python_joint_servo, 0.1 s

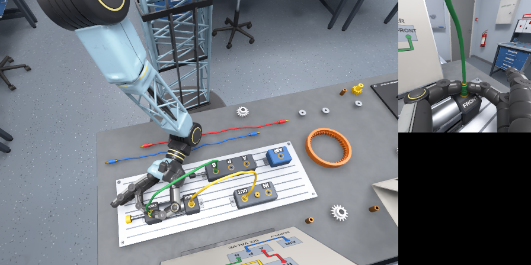R joints 39 84 19 103 11 -89 73, 725 -371 80, 69 -69 -20, -71 -71 0, 6, tips 0 -17 157, 30 99 175, 0 13 159, -30 108 170. Torso joints 773. Base. Camera 906 -273 781, -48 18 -86, 37 93 -2
arm.servo_j([0.685, 1.470, 0.326, 1.805, 0.187, -1.549, 1.266])
arm.gripper.move(0.006)
arm.move_thumb(0.000, -0.017, 0.157)
arm.move_index(0.030, 0.099, 0.175)
arm.move_middle(0.000, 0.013, 0.159)
arm.move_ring(-0.030, 0.108, 0.170)
torso.move(0.773)
base.move(0.000, 0.000, 0.000)

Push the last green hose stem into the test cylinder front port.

arm.servo_j([0.683, 1.482, 0.323, 1.795, 0.187, -1.546, 1.266])
arm.gripper.move(0.000)
arm.move_thumb(0.000, 0.000, 0.147)
arm.move_middle(0.000, -0.015, 0.141)
arm.move_ring(-0.030, 0.109, 0.170)
